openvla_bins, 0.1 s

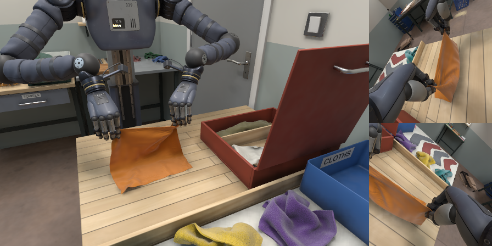R -213 35 697, 5 87 49, 53 40 -75, 0, tips 15 42 124, 21 51 126, 4 47 125, -12 47 122, -28 49 109. L -23 -5 776, -1 89 46, 43 -41 80, 0, tips 16 -47 123, 23 -55 127, 4 -45 125, -12 -47 121, -28 -49 109. Base. Camera 1304, 1 -89 -46

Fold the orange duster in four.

126 130 135 128 128 128 0 128 128 128 128 128 128 128 128 128 128 128 128 128 128 128 126 131 135 128 128 128 0 128 128 128 128 128 128 128 128 128 128 128 128 128 128 128 128 128 128
